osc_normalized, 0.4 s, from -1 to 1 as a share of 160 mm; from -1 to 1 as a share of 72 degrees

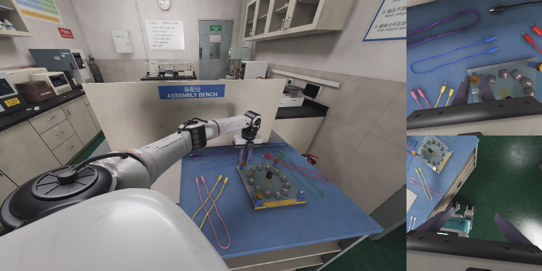R 336 -163 525, 0 0 -100, 0 -100 0, 128. L 615 384 64, 0 0 -100, 85 -52 0, 27. Base. Head 54 32. Camera 123 73 575, 50 68 -53, 81 -59 0

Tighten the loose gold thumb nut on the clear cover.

[0.000, 0.000, 0.000, 0.000, 0.000, 0.000, -1.00, -0.002, 0.002, -0.001, 0.001, 0.004, -0.667, 1.00, 0.000, 0.000, 0.000, 0.000, 0.000]
